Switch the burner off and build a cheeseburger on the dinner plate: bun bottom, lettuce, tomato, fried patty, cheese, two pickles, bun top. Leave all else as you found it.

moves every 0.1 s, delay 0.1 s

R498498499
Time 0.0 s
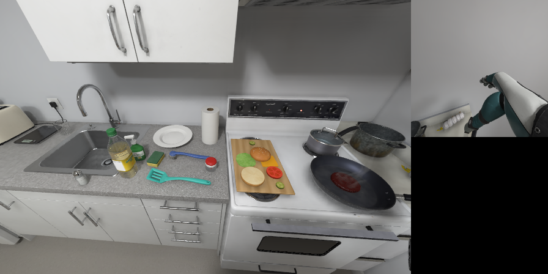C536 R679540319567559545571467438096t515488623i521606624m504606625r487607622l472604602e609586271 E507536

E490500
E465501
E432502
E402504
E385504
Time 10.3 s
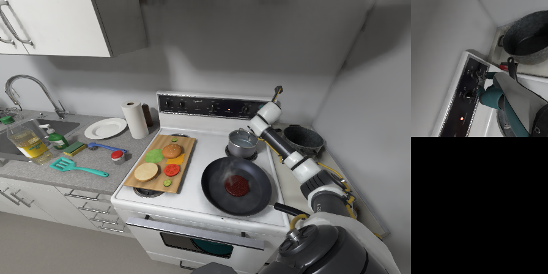C537 R565592435457524587583549527000t533578594i528610621m505540564r490537559l478538554e584594312 E467537

hold
R499497498
R499496498
hold
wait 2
R500504506
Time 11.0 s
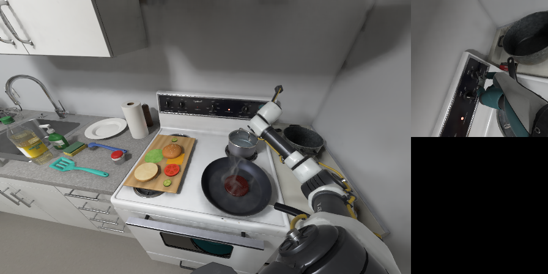C537 R565591434457524587583549527000t533578594i528610621m505540564r490537559l478538554e584593312 E467537

R500509513
R500513519
R501512521
R502510521
R502506520
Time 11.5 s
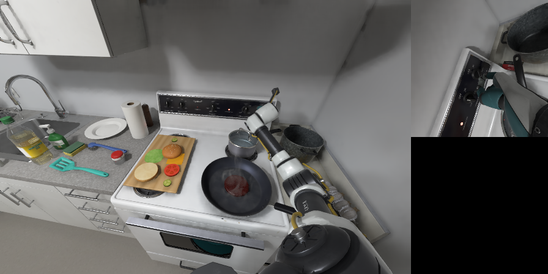C537 R566597443457524587583549527000t533578594i528610621m505540564r490537559l478538554e574598316 E467537

R502503517
R501502513
R500503506
R499504500
R500505497
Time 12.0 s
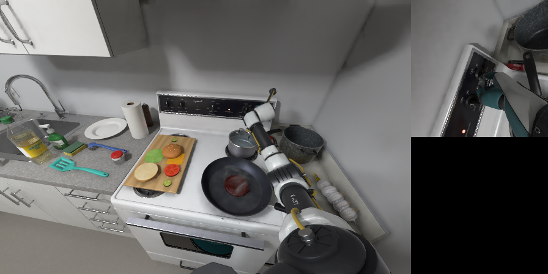C537 R566600450457524587583549527000t533578594i528610621m505540564r490537559l478538554e563598323 E467537

R501505496
R502506496
R503507496500500500500i499503499
R506507496
R508506497
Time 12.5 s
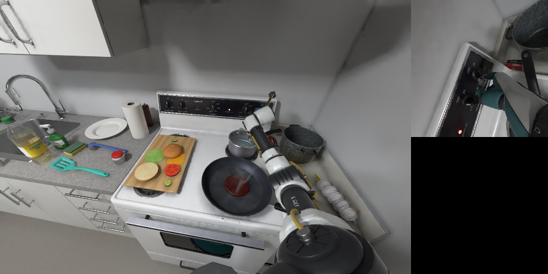C537 R567603449457524587583548528000t533578594i529605623m505540564r490537559l478538554e564599322 E467537

R509504497i499506498
R509502497
R510499497i501507497
R510496497i502508497
R509494497i502508497
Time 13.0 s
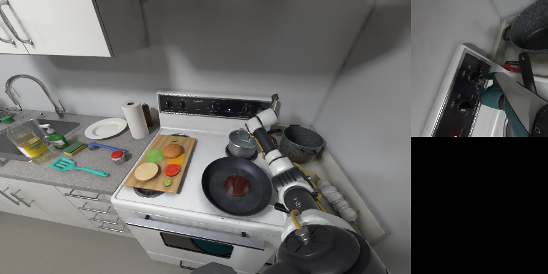C537 R570605449457524587583549528000t533578594i526607623m505540564r490537559l478538554e567599320 E467537

R508492497i503507497
R506492497
R505491498
R503490498i502500500
R502490499i502499500
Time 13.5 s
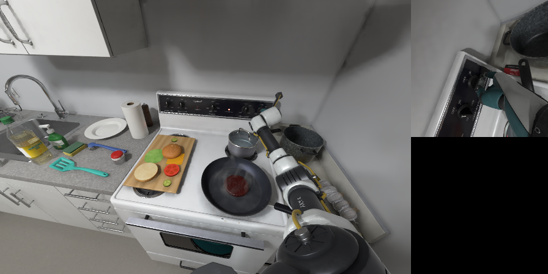C537 R574603448457524587583549527000t533578594i529617618m505540564r490537559l478538554e569597320 E467537

R501491499i500495502
R500490500i499494502
R498490500i499497501
R496490500i499497502
R494492500i499497502
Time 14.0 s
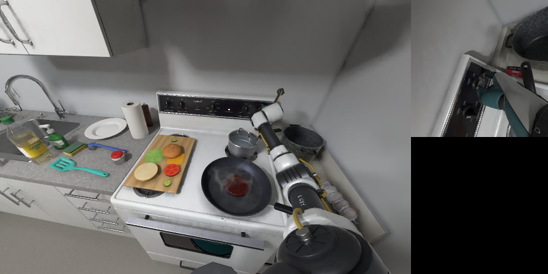C537 R574599449457524587583549528000t533578594i530612620m505540564r490537559l478538554e569596321 E467537

R494493500i499498501
R493494500
R493494499
R495495493
R498495486
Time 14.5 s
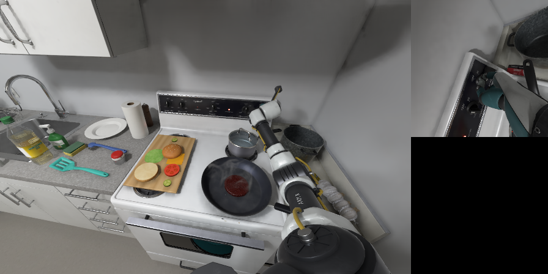C537 R571596449457524587583549528000t533578594i529610621m505540564r490537559l478538554e567595322 E467537

R500495477
R498494471
R497494470
R496494474
R496496484
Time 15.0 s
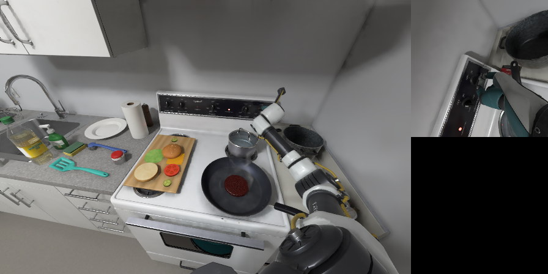C537 R571595439457524587583549527000t533578594i529610621m505540564r490537559l478538554e581595314 E467537

R497497494
hold
R499498500
hold
R500502500
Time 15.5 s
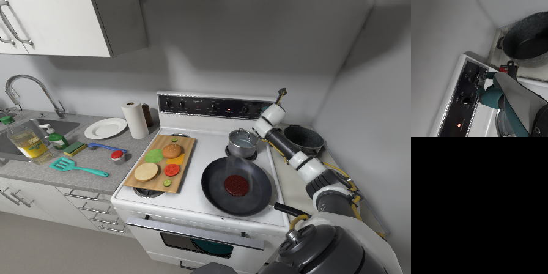C537 R570594436457524587583549527000t533578594i529610621m505540564r490537559l478538554e587592311 E467537

R499509503
R499515508
R500517512
R501515515
R501511517
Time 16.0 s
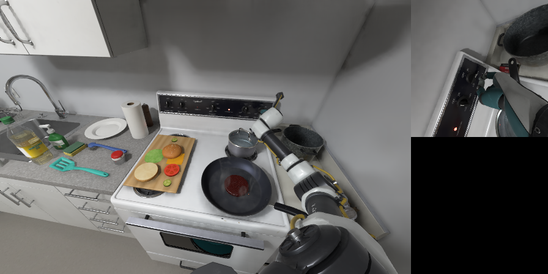C537 R570601440457524587583549528000t533578594i528610621m505540564r490537559l478538554e581597313 E467537

R501506516
R501502513
R502499508
R503496503
R505493499i501500500
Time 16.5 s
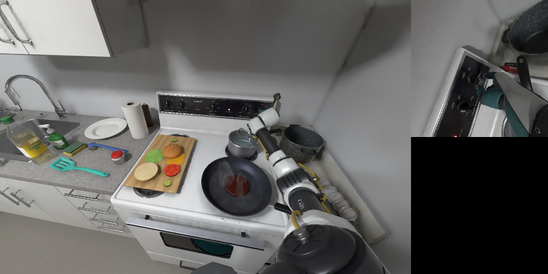C537 R571604447457524587583549528000t533578594i528610621m505540564r490537559l478538554e570599319 E467537

R506492498
R505491498
R503491498i503500500
R502491498
R501491499i503499500
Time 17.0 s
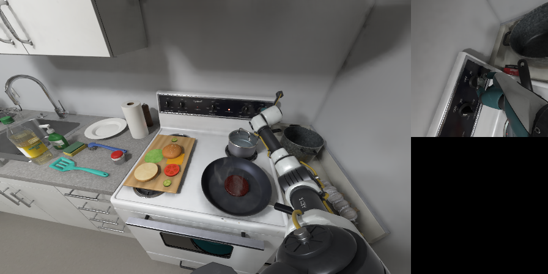C537 R574601447457524587583549527000t533578594i528611621m505540564r490537559l478538554e571597319 E467537

R500490499
R499490499i502498501
R498491500
R496492500
R495493500i500497501
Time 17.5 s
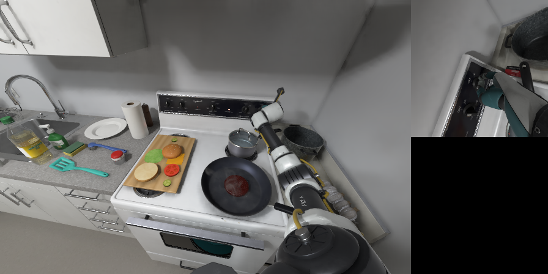C537 R574598448457524587583549527000t533578594i530612621m505540564r490537559l478538554e570596320 E467537

R494493500
R494494500i499497501
R493496500i498497501
R494497496
R497497490
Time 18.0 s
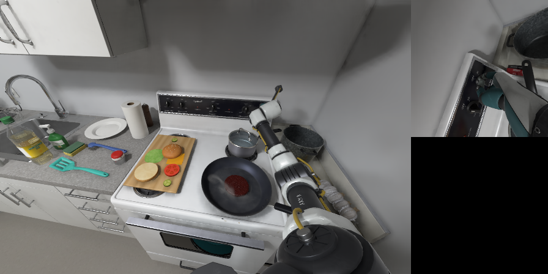C537 R571596449457524587583549528000t533578594i530609622m505540564r490537559l478538554e568596322 E467537

R499496481i498499500
R499495473500500500500i498500500
R497493470i499502500
R496493472
R496494479
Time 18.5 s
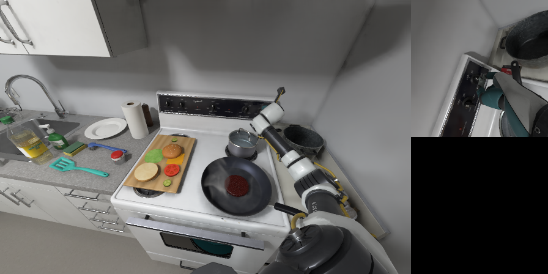C537 R570594438458524587583548527000t533578594i528609622m505540564r490537559l478538554e581595314 E467537

hold
R498498497
hold
hold
R505499505
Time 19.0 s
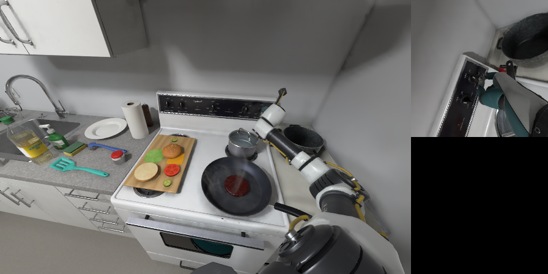C537 R570594434457524587583549527000t533578594i528610622m505540564r490537559l478538554e589590310 E467537

R510502510
R512504515
R510504518
R507503519
R505503517
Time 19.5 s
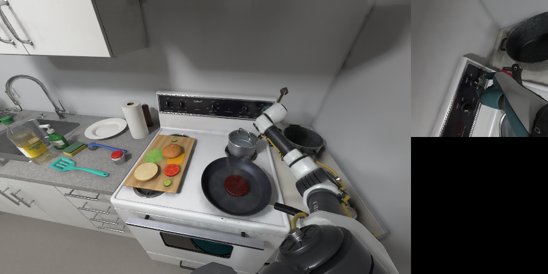C537 R574596442457524587583549528000t533578594i528610622m505540564r490537559l478538554e581594314 E467537

R503501514
R501500510
R497499506
R494498502
R492498500
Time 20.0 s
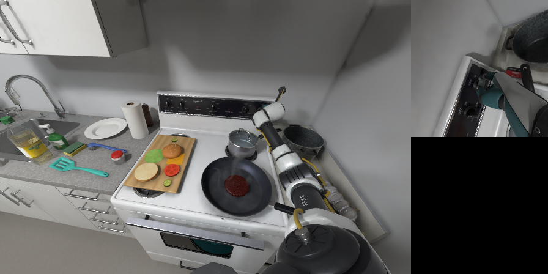C537 R575597448457524587583549528000t533578594i528610622m505540564r490537559l478538554e571595320 E467537

R492497499
R493497499i500501499
R493498499
R494498499i500499500
R496498498i500497501
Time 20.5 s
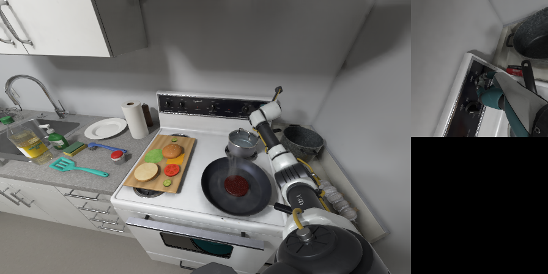C537 R572597449457524587583549527000t533578594i529612620m505540564r490537559l478538554e568596322 E467537

R500496493
R503495486i499495502
R504492476i499495502
R503489470i500498501
R500489469i500501500
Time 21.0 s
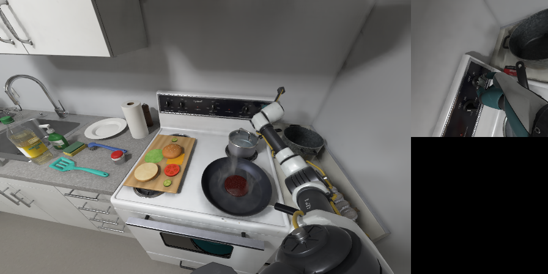C537 R573595442457524587583548527000t533578594i529608622m505540564r490537559l478538554e575596317 E467537

R497490474
R496494484
hold
hold
hold
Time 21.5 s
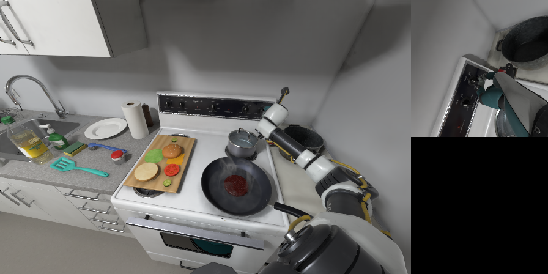C537 R572593434457524587583549527000t533578594i529610622m505540564r490537559l478538554e591587309 E467537

R499498499
Rt500498502i499500500
Rt499484516i496499501m500501502
Rt493453531i492498502m501501505r500500501l500500501
Rt488430528i489495502m501503509r500501503l501500502
Rt486429513i491496501m501501507r500502506l501501504
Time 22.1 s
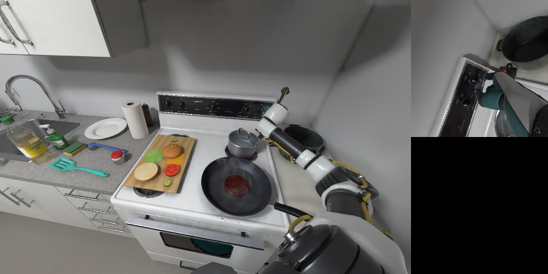C537 R572593434457524587583549527000t531562611i525609623m505541566r490537559l478538554e591587309 E467537

Rt489457500m500502505
Rt493477496i498500500m500501503l500501503
Rt496489497
Rr500501501
Rr500501501
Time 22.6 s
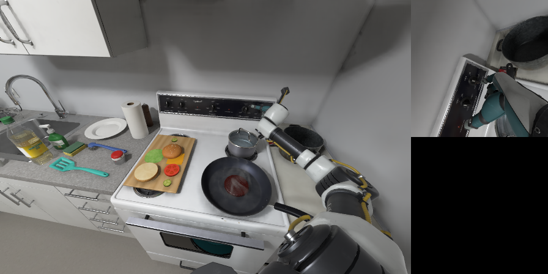C537 R572593434457524587583549527069t516490624i515606624m506543574r490539565l478539559e591587309 E467537

hold
R496504498498498498500
R492511497496496495500
R488517497495494493500
R485519498495491491500
R481517499495487489500
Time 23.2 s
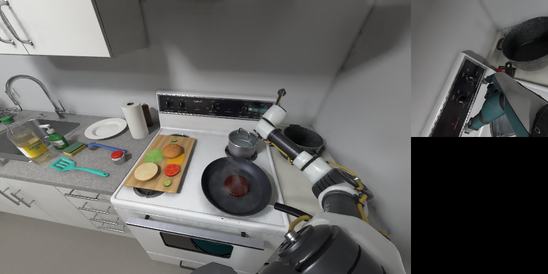C537 R569597434454530584584545530071t515488623i515606624m506543574r490540566l478539559e589590309 E467537

R479510499496485489500
R479501500497483489500
R479494501499482490500
R479490501501482491500
R477489499502482491500
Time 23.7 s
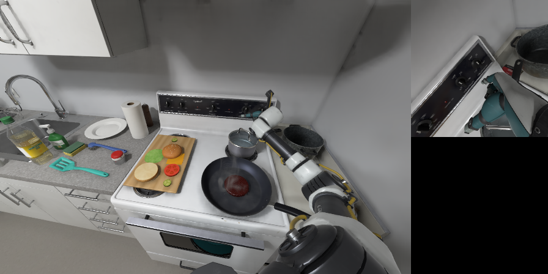C537 R559603433441545568581532550071t515488623i515606624m506543574r490540566l478539559e585594311 E467537

R474489498503482491500
R471490497503482491500
R466493494502481491500
R462495492501481491500
R457498490501482491500
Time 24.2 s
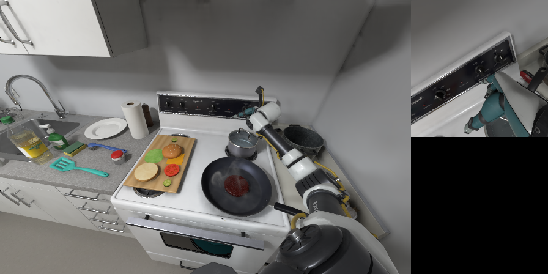C537 R545599432430552549565518574071t515488623i515606624m506543574r490540566l478539559e581595314 E467537

R454500488501482492500
R452501486501481492500
R450500485501481492500
R450501483502481491500
R451501482502482491500
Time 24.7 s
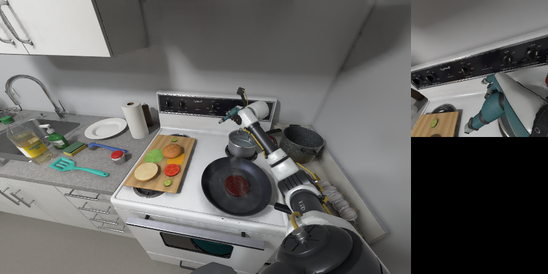C537 R524600426426561528542509590071t515488623i515606624m506543574r490540566l478539559e569601318 E467537

R452501482502482492500
R453502481502482492500
R454502481503481492500
R455502481504481491500
R456503481504482491500
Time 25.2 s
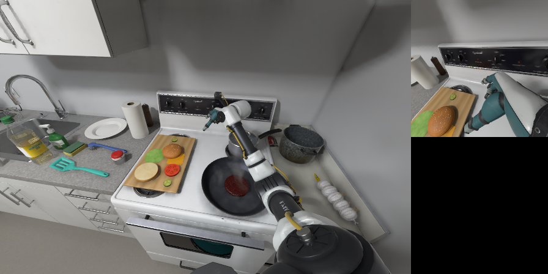C537 R498602416432573505508501600071t515488623i515606624m506543574r490540566l478539559e552607321 E467537

R457504480504482491500
R458505479504482492500
R459506480504482492500
R460508479504483491500
R461508479505483491500
